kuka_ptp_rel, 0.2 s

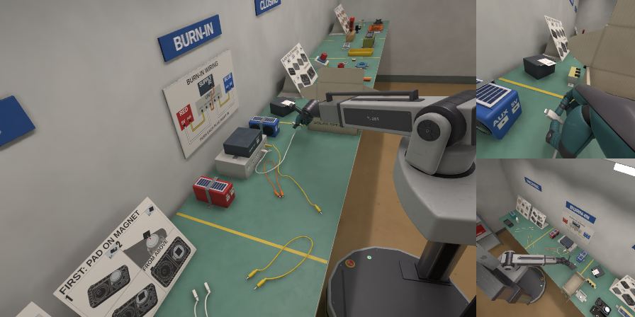R joints 50 72 102 -26 -30 82, 495 -557 61, 51 -10 -85, -22 -97 -2, 0, tips 17 36 104, 19 58 104, 7 32 70, -8 29 64, -17 31 56. Torso joints 702. Base. Camera 375 702 785, 29 -76 -58, -96 -25 -15

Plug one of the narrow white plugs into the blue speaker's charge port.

PTP_REL {A1 -0.90, A2 0.03, A3 24.5, A4 -0.58, A5 -2.78, A6 1.43}
GRIP(0.2)
